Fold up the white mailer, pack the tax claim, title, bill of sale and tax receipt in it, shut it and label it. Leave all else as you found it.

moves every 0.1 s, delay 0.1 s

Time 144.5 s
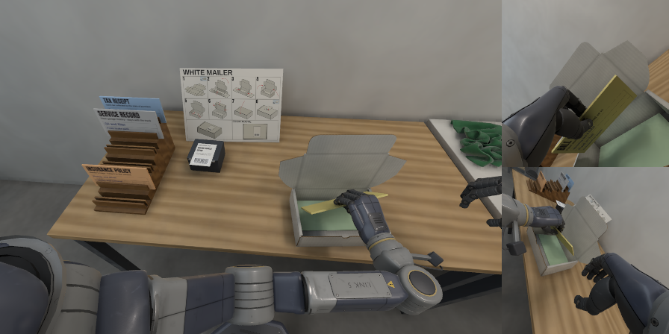C550 R627611312489599513437483576042t515519624i521576625m504576625r487576622l472578609e620590223 L564631330479569569501571429000t515462624i517447625m504449625r488451621l473447609e496617273 E511549

L499499499
L499505503499503502500t501476489i502517492r499500500
L499518514498511506500
L499529522498515508500i500516493r500501500
L498531520498512506500t500475489i497512495
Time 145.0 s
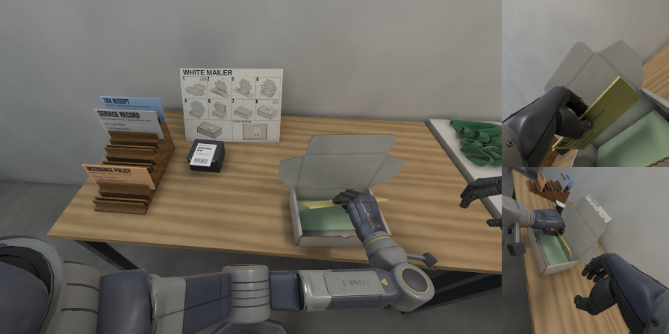C550 R626611312489599513437483576042t515519624i521576625m504576625r487576622l472578609e620590223 L564635333481569569493569428000t515463624i523448624m504449625r487449622l473447609e493619274 E511549

L499526514499507503500t500484494i499507497m500504498r501502499
L499517507t501498500i503503499m500501500r500499500
L499508503500501500500t501502500i503500499m500499500r499498500l500499500
L499503500t500503500i502499500m500497500r499496500l500497500
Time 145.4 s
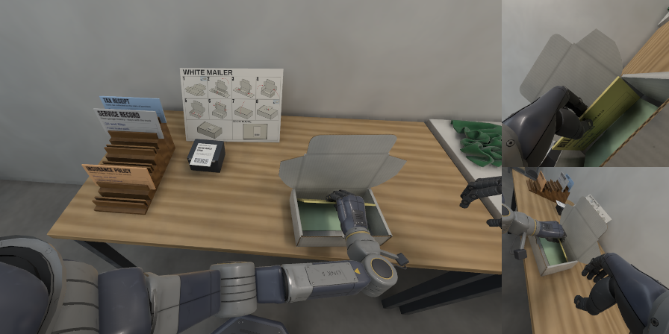C550 R627611312489599513437483576042t515519624i521576625m504576625r487576622l472578609e620590222 L565646340484570570480567429001t515463624i521447625m504448625r487449622l473447609e488622276 E512549

L499501498499500500500t499503500i501497500m500496500r499495500l500496500
L499502495496500500500t499505500i501494500m500491500r500492500l500492500
L500502492493500500500t499514500i500486500m500486500r500482500l500487500
L500504491492500500500t500512500i499485501r501485500l499489501
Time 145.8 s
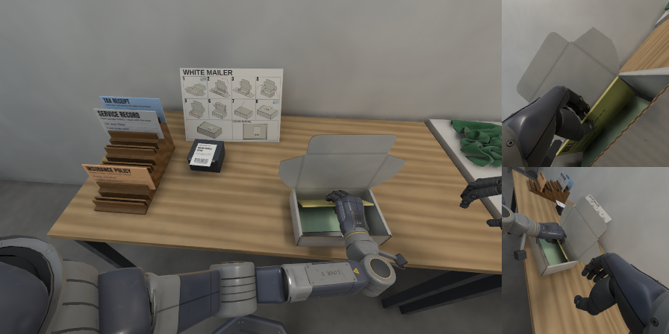C550 R627611312489599513437483576042t515519624i521576625m504576625r487576622l472578609e620590222 L565648339485573567479564426013t515469624i523442625m504441625r486442621l473441609e488622276 E511549

L500505492491500500500m500490501l500488500
L499506494488500499500t500502500m500494500r501496500
L499506496486500499500i499499500
L500507497485500500500m500499500r500499500
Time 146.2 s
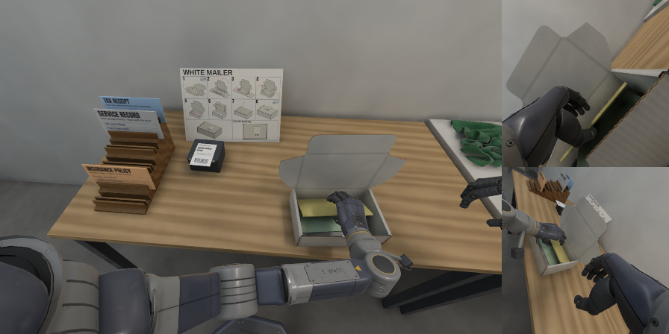C550 R627611312489599513437483576042t515519624i521576625m504576625r487576622l472578609e620590223 L565651336485581557480554418035t515480624i522429626m504429625r487428622l473427609e488622275 E511549

L500508497485500500500
L499507496484500500500
L499507494483500500500
L499507494483500500500t500499500
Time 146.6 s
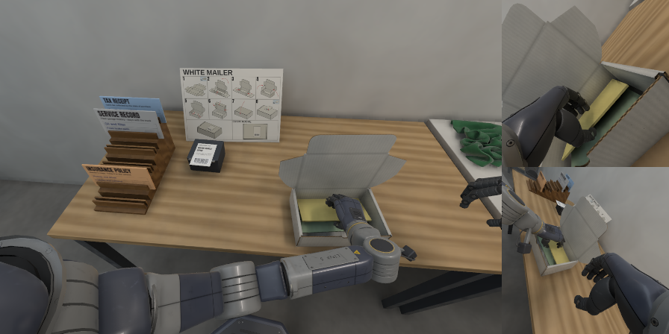C550 R627611312489599513437483576042t515519624i521576625m504576625r487576622l472578609e620590223 L565655334485592536480533408036t515480625i521429626m504428625r487428622l473426609e489621275 E511549

L499506495486500499500t500498500
L499503497492500499500
L499500498498500500500
L499499499
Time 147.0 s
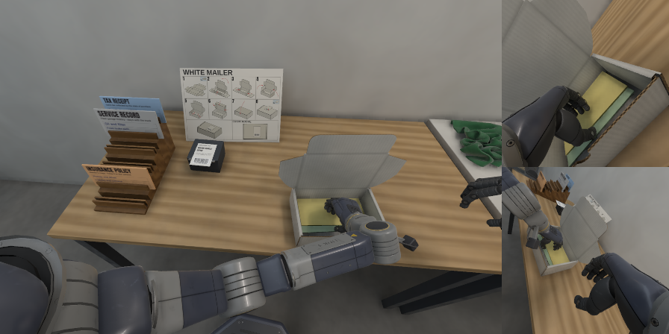C550 R627611312489599513437483576042t515519624i521576625m504576625r487576622l472578609e620590222 L566658331486597517480514403035t515478625i521429626m504428625r487427622l473426609e491620276 E511549

hold
L498491498501499500500
L496470495502497500500
L491451493503495500500r500501500
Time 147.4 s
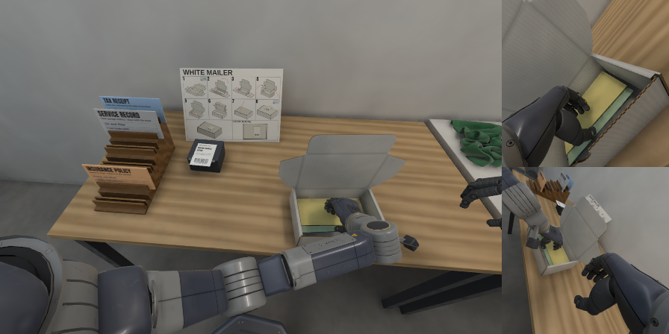C550 R627611312489599513437483576042t515519624i521576625m504576625r487576622l472578609e620590222 L565655330485597518481515403034t515478625i521429626m504428625r487427622l473426609e491619276 E511549

L482443492504493501500
L468448495505492501500
L450464500505492501500
L437478505505492501500t500499500m500501500
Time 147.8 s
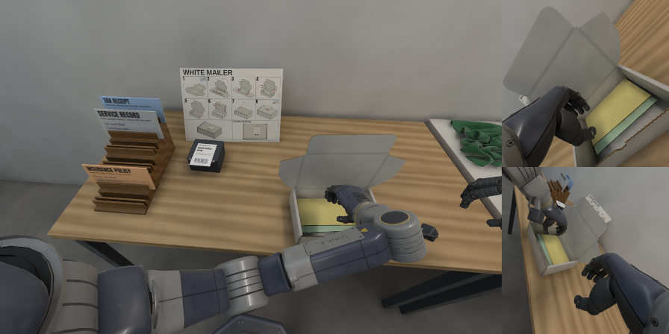C550 R627611312489599513437483576042t515519624i521576625m504576625r487576622l472578609e620590223 L558634328483596522489520403034t515478625i521429626m504428625r487428622l473426609e491619276 E511549

L433484506505493501500
L432484506503494501500
L433481506499496502500
L435476507495498502500i500501500l500501500
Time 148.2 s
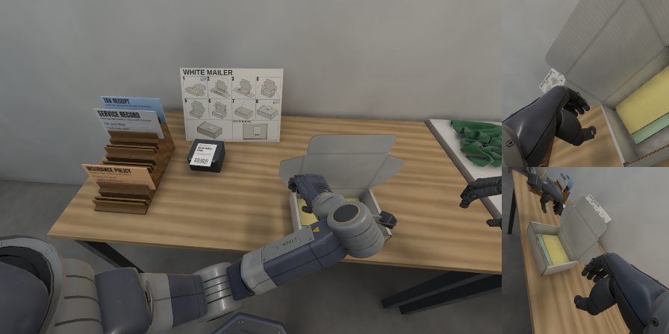C550 R627611312489599513437483576042t515519624i521576625m504576625r487576622l472578609e621590223 L527625331480595526500526403033t515477625i521429626m504429625r487428622l473426609e474629275 E511549

L437472507493499501500
L437470508493499501500e497499508
L438470512493499501500e508495507
L439472517493500500500m500501500r500501500e515491509
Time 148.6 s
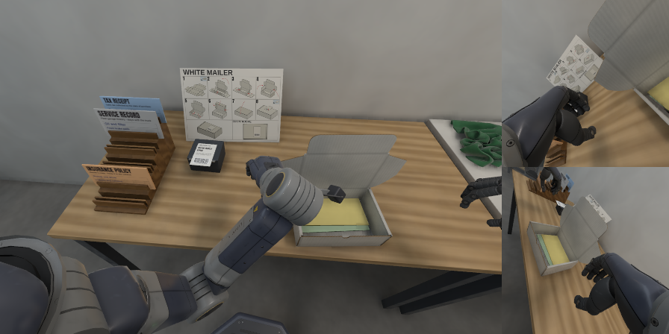C550 R627611312489599513437483576042t515519624i521576625m504576625r487576622l472578609e621590223 L503614334479596517501518402032t515477625i521430626m504429625r487428622l473427609e471630277 E511549

L441476524t500499500e519487512
L443480531498501501500e521485516
L445483537500501501500e513482524
L447486542501501501500l500501500
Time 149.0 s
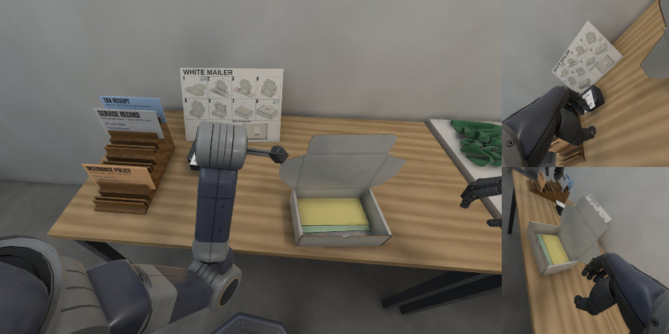C550 R627611312489599513437483576042t515519624i521576625m504576625r487576622l472578609e621590223 L477603344480597510500511401031t515477625i521430626m504430625r487429621l473427609e479625282 E511549

L448488545501501501500
L449488545
L450488545502501500500
L450488546502502500500
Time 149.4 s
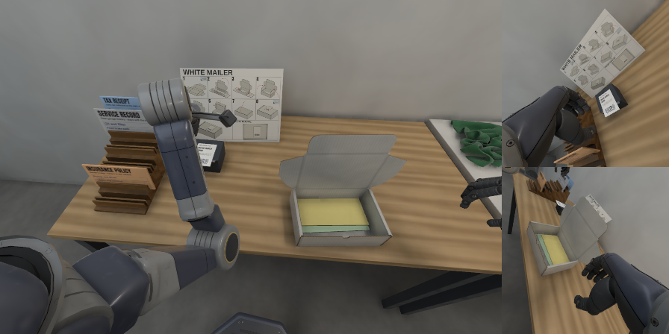C550 R627611312489599513437483576042t515519624i521576625m504576625r487576622l472578609e621590222 L455598363480597511499510401031t515476625i521430626m504430625r487429621l473428609e477616297 E511549

L449488546
L449488546501501501500i500501500r500501500
L450488546502501500500e474470529
L450488546502501500500e472467527
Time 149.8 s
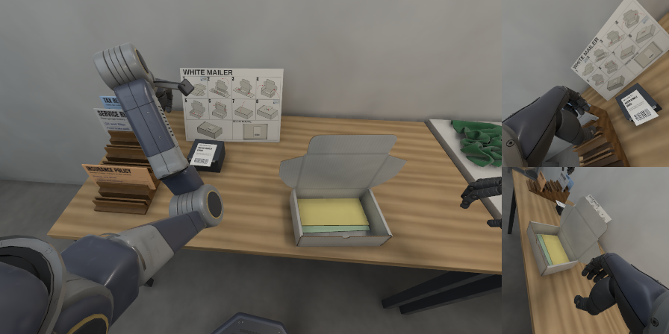C550 R627611312489599513437483576042t515519624i521576625m504576625r487576622l472578609e621590222 L431592385480597512496511401031t515476625i521430626m504430625r487430621l473428609e464601316 E511549

L450488546502502500500
L450488545t500499500m500501500l500501500
L451489544
L452494542502501501500
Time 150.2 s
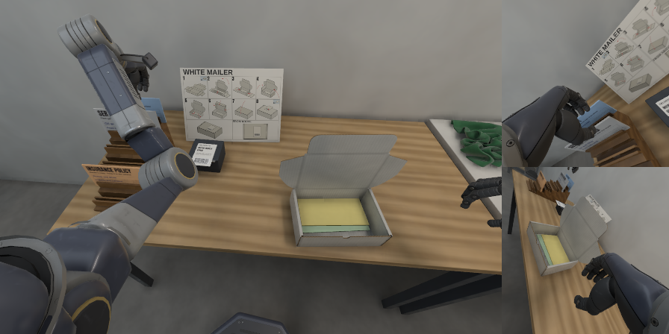C550 R627611311489599513437483576042t515519624i521576625m504576625r487576622l472578609e621590222 L412587403481597513494512401030t516476625i521431626m504430625r487430621l473428609e452589323 E511549

L456507537
L465521528501501500500
L481532513
L494533502
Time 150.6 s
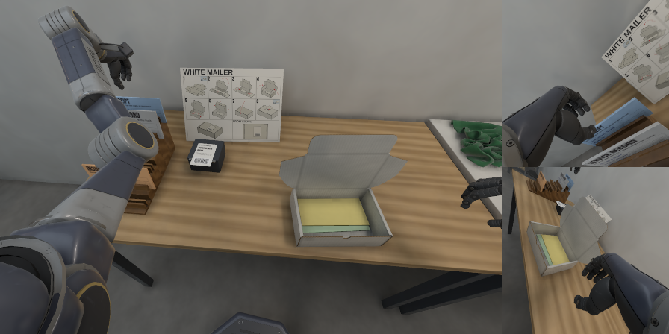C550 R627611311489599513437483576042t515519624i521576625m504576625r487576622l472578609e621590222 L393591419481597514492513401029t516476625i521431626m504431625r487430621l473429609e434575326 E511549

L500521498
L501506498
hold
L500500499
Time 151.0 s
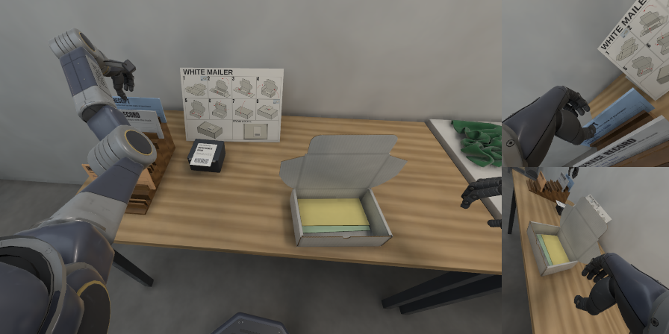C550 R627611311489599513437483576042t515519624i521576625m504576625r487576622l472578609e621590222 L392599419481597515492514401029t516476625i521431626m504431625r487430621l473429609e435580325 E511549

hold
L500502499t499495500i500506500m500505500r500505500l500505500
L500510499
L500517498t500495500i500506500m500505500r500505500l500505500
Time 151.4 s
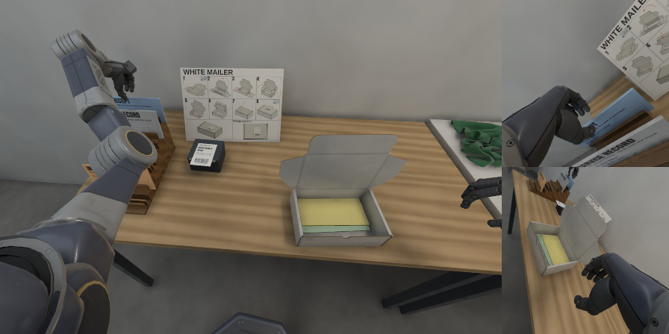C550 R627611311489599513437483576042t515519624i521576625m504576625r487576622l472578609e621590222 L392599419480597515492514401024t515473625i521434626m504434625r487433622l473431609e435580325 E511549

L499520498t500495500i500506500m500505500r500505500l500504500
L499517498t500495500i500506500m500505500r500505500l500504500
L499510498t500495500i500506500m500505500r500505500l500504500
L500502499t500495500i500506500m500505500r500505500l500504500
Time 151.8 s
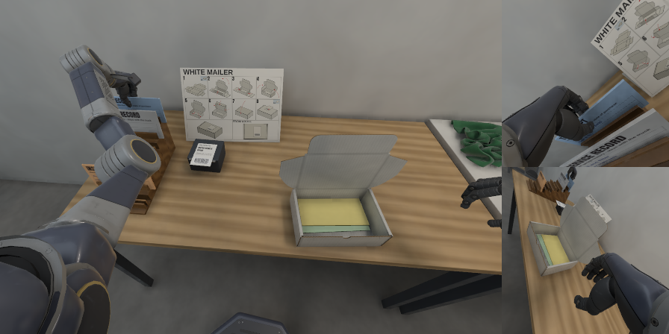C550 R627611311489599513437483576042t515519624i521576625m504576625r487576622l472578609e621590222 L392607419481597515492513401011t515467625i521441626m504440625r487439622l473437609e436584324 E511549

Lt500495500i500506500m500505500r500505500l500504500
Lt500495500i500506500m500505500r500505500l500504500
Lt500499500i500503500m500505500r500505500l500504500
Lt501491497i499506498m500502499r500502499l500509500
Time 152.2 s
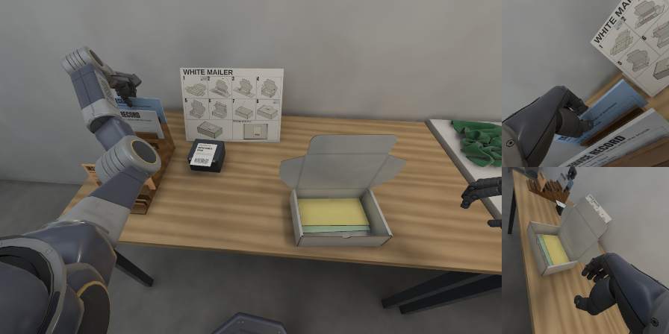C550 R627611311489599513437483576042t515519624i521576625m504576625r487576622l472578609e621590222 L392607419480597515492514401003t515464625i521447626m504446626r487444622l473442609e436585324 E511549

Lt502479491i499510495m500503497r501503499
Lt504470486i499514493m500505496r501504499
Lt504470486r501503499l501502499
Lr500503499l501503499
L500493500t503471487r500504498
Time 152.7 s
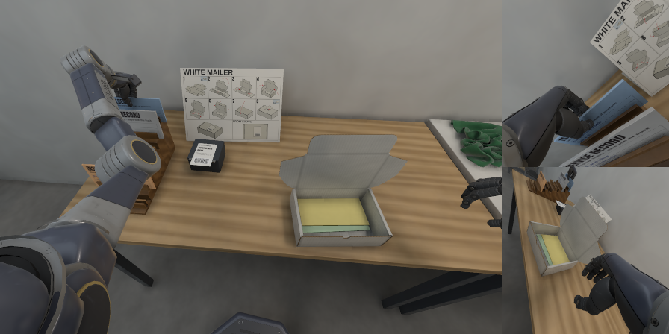C550 R627611312489599513437483576042t515519624i521576625m504576625r487576622l472578609e621590222 L392607419480597515492513401000t515463624i523449625m504447624r488446622l472447610e436585324 E511549

L500473503l501502499
L502451504i497514494
L508439504
L520442502e507463506
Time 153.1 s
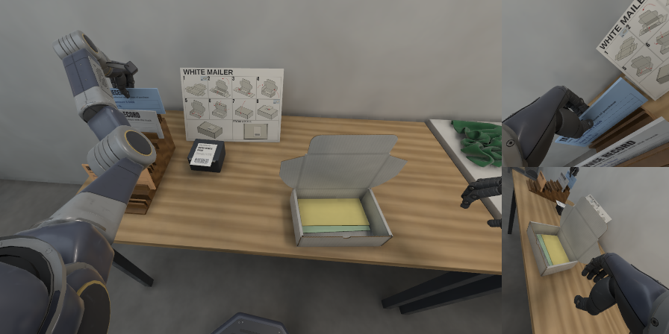C550 R627611311489599513437483576042t515519624i521576625m504576625r487576622l472578609e621590222 L393596420480597515492513401000t516462624i524448626m504447624r487447622l473449609e434577325 E511549

L540457499501499500500i494516493l501499500
L557475494500498500500
L563491487
L561500478499499500500
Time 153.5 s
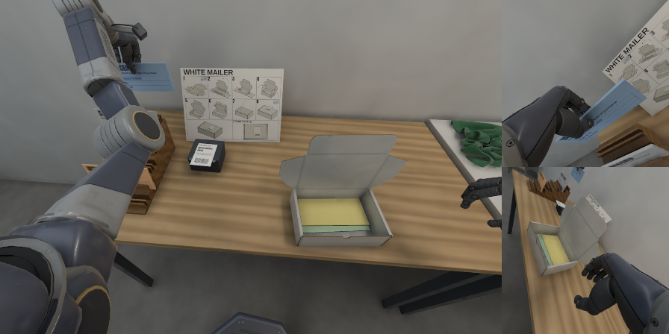C550 R627611311489599513437483576042t515519624i521576625m504576625r487576622l472578609e621590222 L409578420480597515493514401000t517462624i526449626m504447624r487447622l474448609e444571328 E512549

L555508465499499500500
L548512455499499500500t501472487i493516492r501504498l500499500e542540483
L541515448499499500500
L538517445499498500500
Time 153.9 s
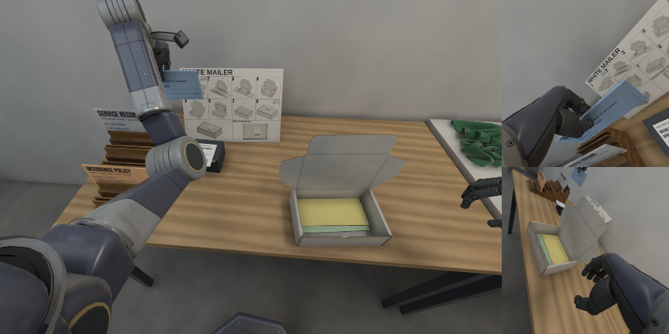C550 R627611311489599513437483576042t515519624i521576625m504576625r487576622l472578609e621590222 L436581404480597514495513401000t517462624i524448626m504447624r487447621l474447609e466591320 E512549

L537518445
L537517446498499500500
L537517446498499499500
L536517445498499499500
